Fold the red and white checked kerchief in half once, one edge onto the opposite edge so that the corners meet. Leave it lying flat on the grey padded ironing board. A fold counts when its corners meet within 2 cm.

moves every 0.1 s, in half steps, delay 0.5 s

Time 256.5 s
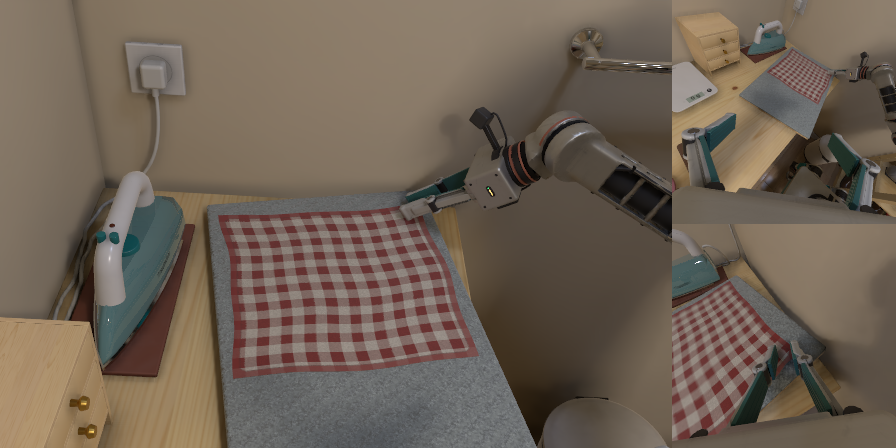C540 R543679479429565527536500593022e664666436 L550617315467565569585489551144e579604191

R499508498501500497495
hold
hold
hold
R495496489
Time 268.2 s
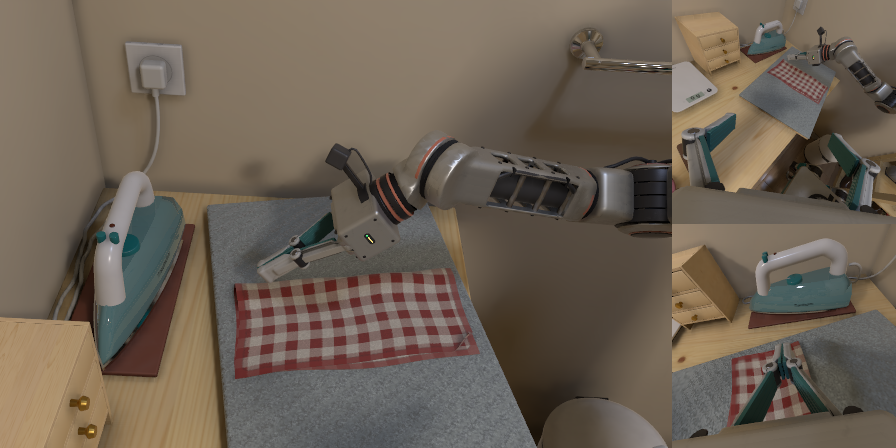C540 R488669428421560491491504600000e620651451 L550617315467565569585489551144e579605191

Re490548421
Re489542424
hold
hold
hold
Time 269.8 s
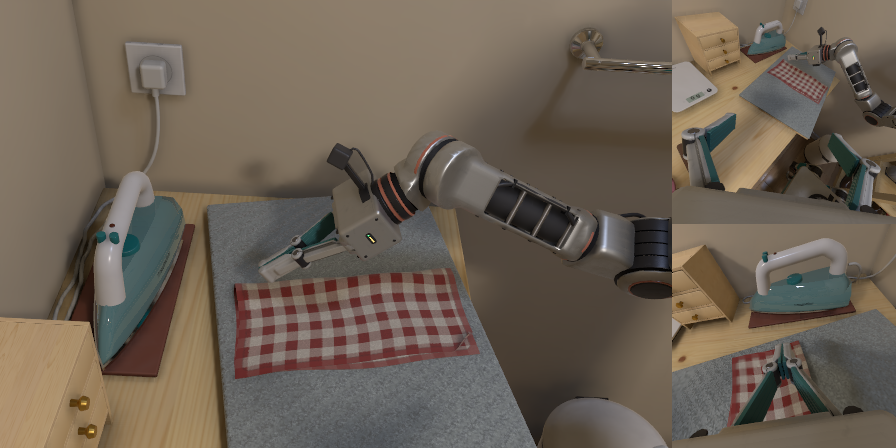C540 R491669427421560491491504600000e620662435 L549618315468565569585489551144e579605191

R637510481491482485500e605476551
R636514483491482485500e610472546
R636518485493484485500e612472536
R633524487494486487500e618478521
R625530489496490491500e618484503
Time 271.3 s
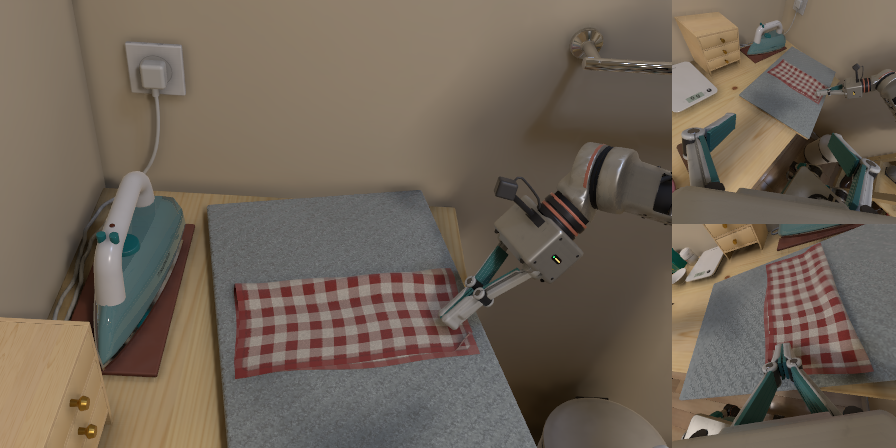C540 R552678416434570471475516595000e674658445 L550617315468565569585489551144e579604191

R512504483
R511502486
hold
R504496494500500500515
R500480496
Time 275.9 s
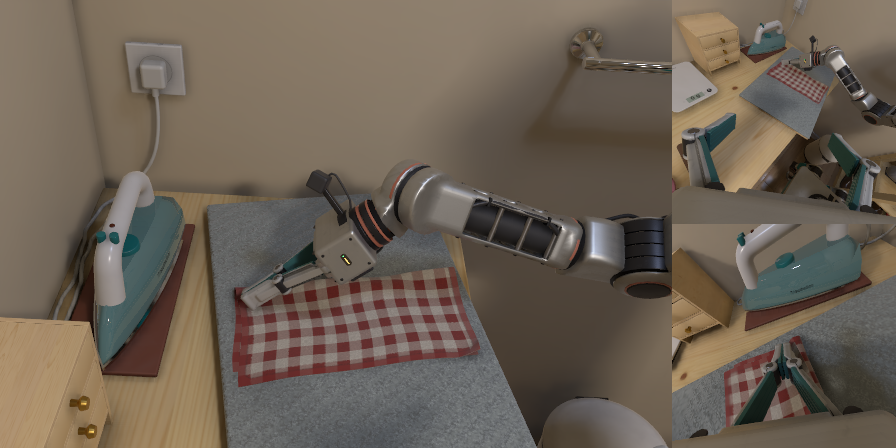C540 R483680426421560486500522598000e616661434 L550617315467565569585489551144e579604191

R499486498e495500494
R498470490
R498456463
R502454433
R505466401e484516452
R505480378e485524434
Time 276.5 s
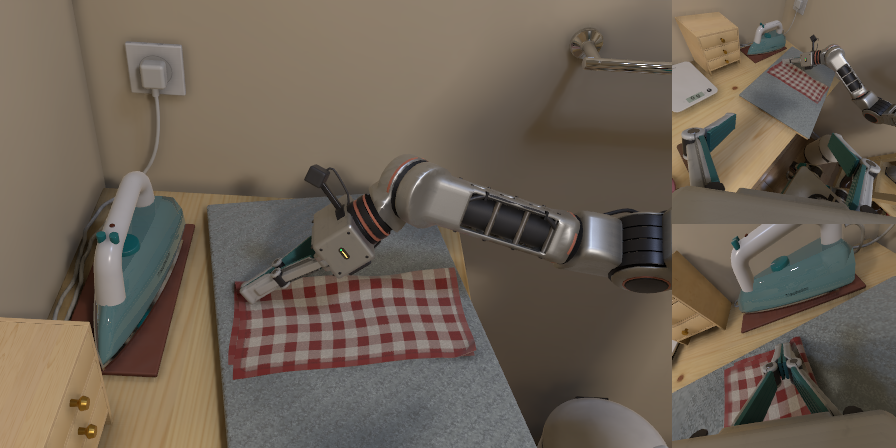C540 R482680428421560487500522598000e616661435 L550617315467565569585489551144e579604191

R508500369e491530423
R508514375e496528425
R507528400
R507536429
R504538461
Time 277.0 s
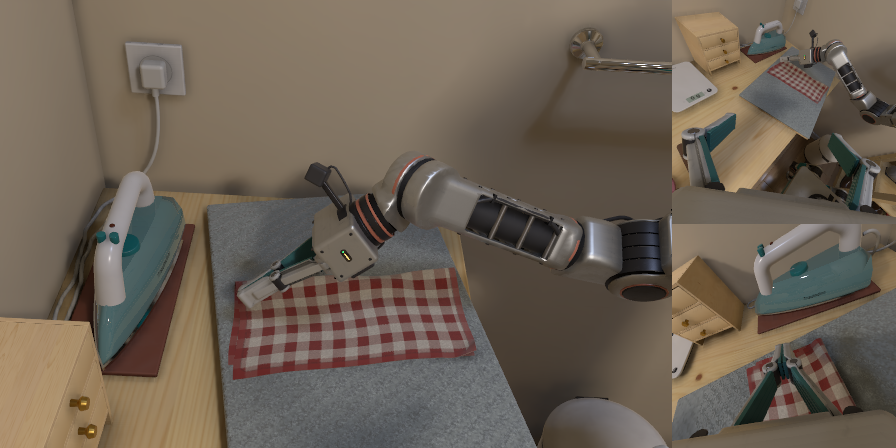C540 R483672415421560487500522598000e613662428 L550617315467565569585489551144e579604191

R502536481
R502526495
R500514500
R499504507
R496500515
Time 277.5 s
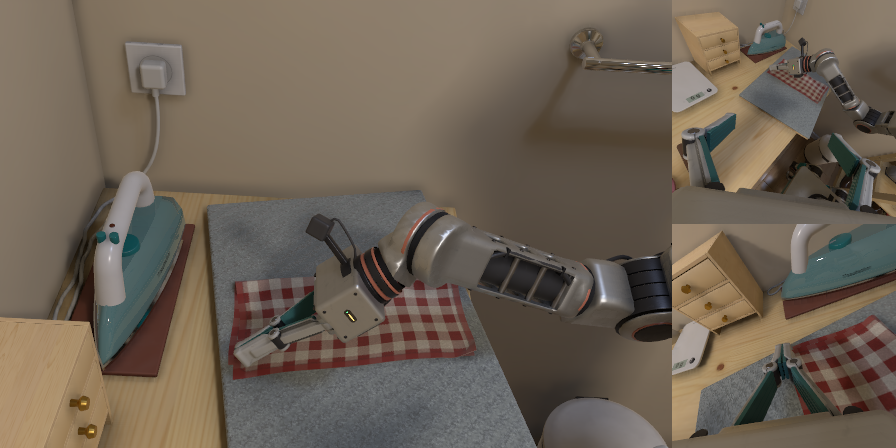C540 R484677396421560487500522598000e613667417 L550617315467565569585489551144e579604191

R493500523
R492500526
R493500519
hold
hold
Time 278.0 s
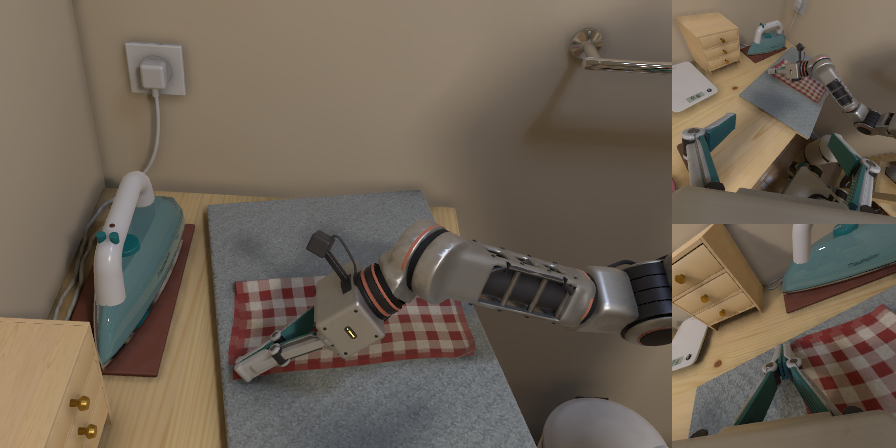C540 R484680396421560486500522598000e614667418 L550617315467565569585489551144e579604191

hold
hold
R503482501502498499512e494498496
R505460502506496499538
R518426509510494498500
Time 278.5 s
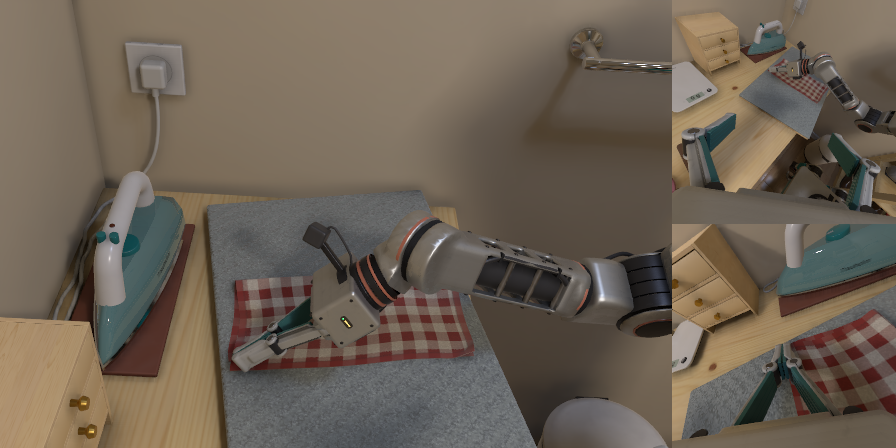C540 R483680399421560487500522598000e614666420 L550617315467565569585489551144e579604191

R533402520514490498540e485482534
R555390534516488497540e494480549
R573396543518486496540e508480560
R588408552521486497535e524478571
R599420558520486495500e536478578
R606432563518486496500e550476585
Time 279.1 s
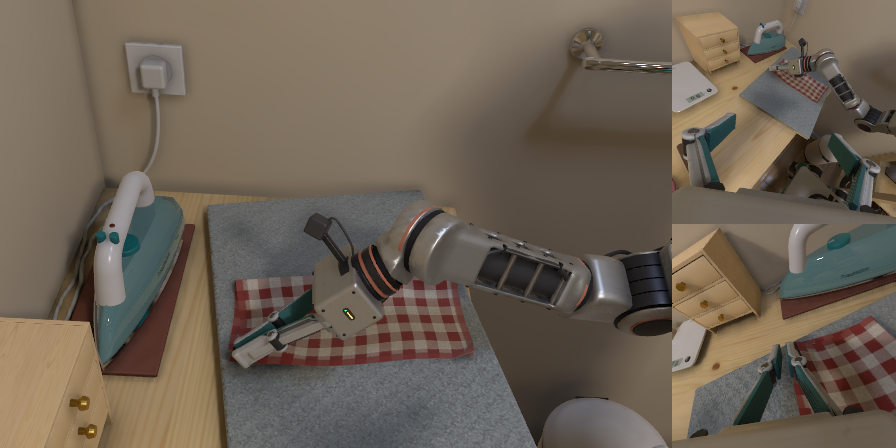C540 R484673400422561487498519598034e612665422 L550617315467565569585489551144e579604191

R606442563518486496500e557474586
R591460555e555478571
R569472541
R541486523
R520494510
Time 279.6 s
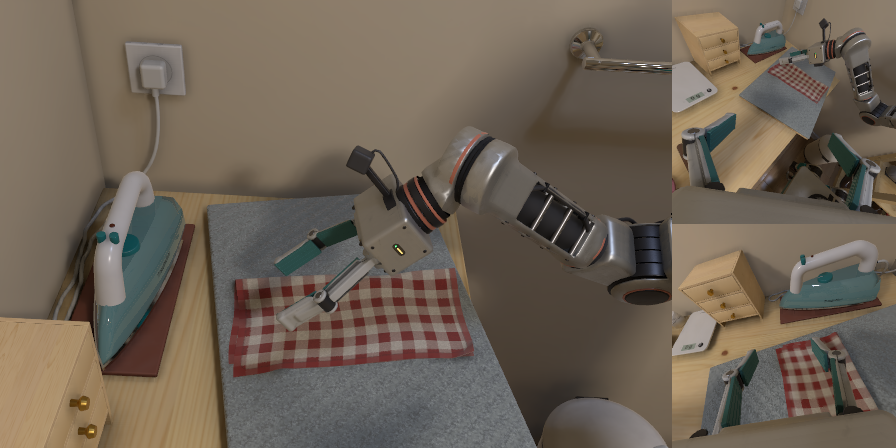C540 R500654409424564488490506599090e617661435 L550617315468565569586489551144e579604191

hold
hold
hold
hold
R485502496497502499487
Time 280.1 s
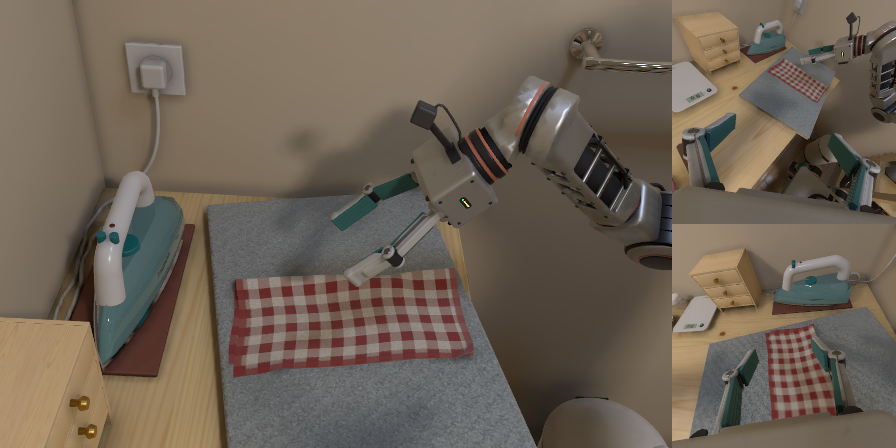C540 R515646418425565489485500599090e625658445 L550617315467565569585489551144e579605191

R468506493494502501460
R440524486489506501460e465512463
R422544483485508500460e462520447
R414564480483508501462e467526438
R416580480481510502460e476528438
R424592483481510502460e488528441
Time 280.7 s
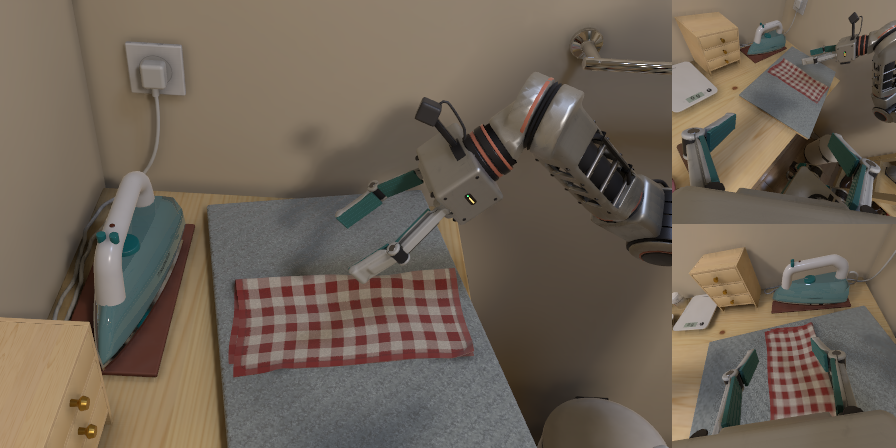C540 R514647418425566488485501599088e624658445 L550617315467565569585489551144e579604191

R433598485481510502466e496526444
R446594488483508501500e502524453
R460588490486508502500e507520462
R473570495e507516472
R485554496e509512481
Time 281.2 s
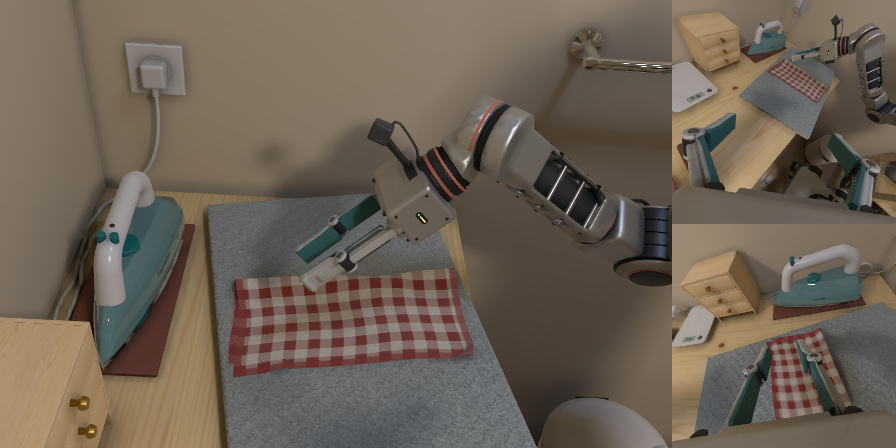C540 R499657415425564485490511599021e618662434 L550617315467565569585489551144e579604191

R493544499e509510487
R497540499
R498528501
R499514503
R501504511
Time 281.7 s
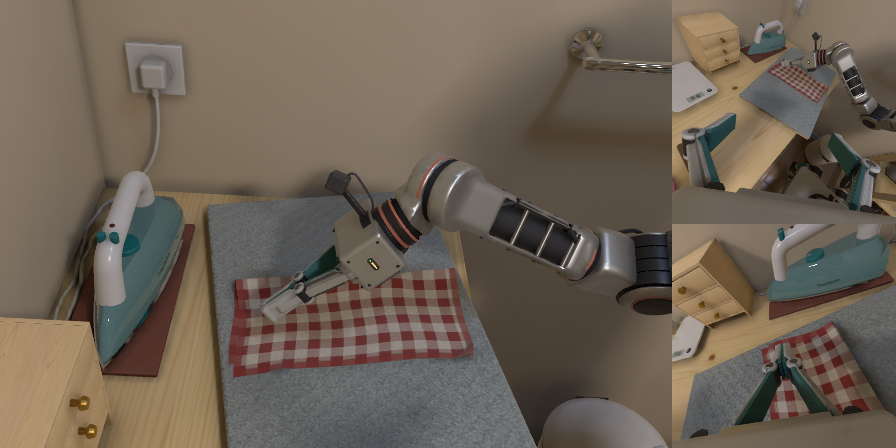C540 R490674412424562482495521598000e618665427 L550617315467565569585489551144e579604191

R499500518
R499500527
R499500527
R500498520
R501494511
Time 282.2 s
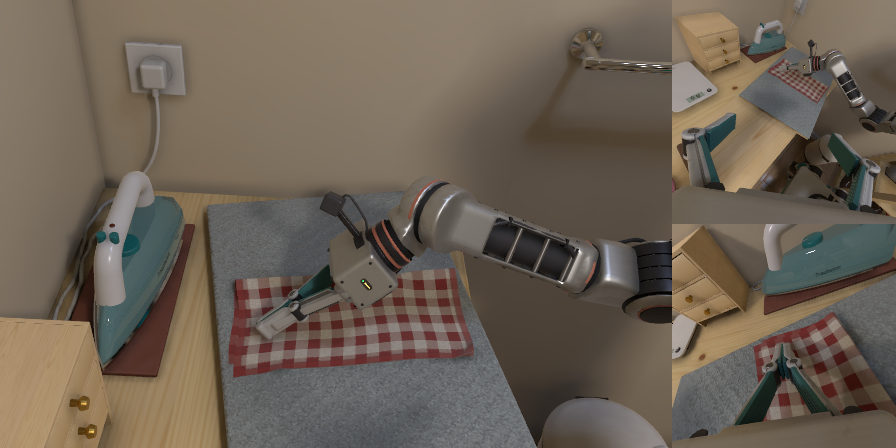C540 R489680412423562483495521598000e619666426 L550617315467565569585489551144e579604191

R500480504
R499466503e490494502
R498458501e486492502
R500458500e486492502
R499470498
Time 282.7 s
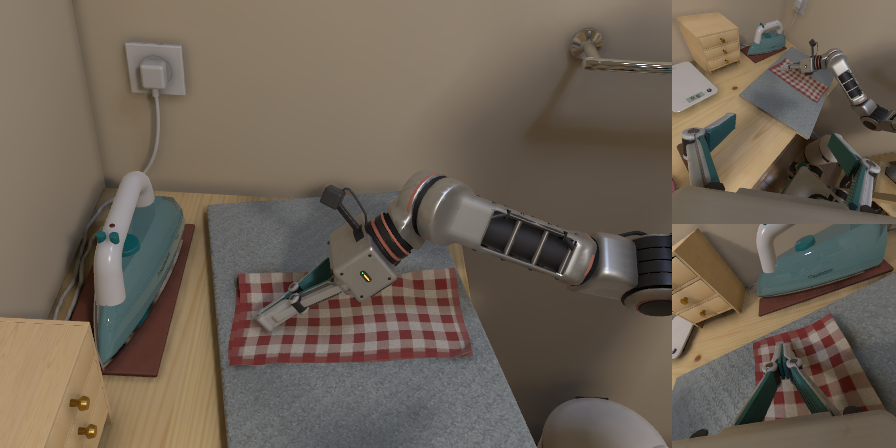C540 R489679417423562483495521598000e620665429 L550617315467565569585489551144e579604191

R500482500
hold
hold
hold
R504484500502498499518
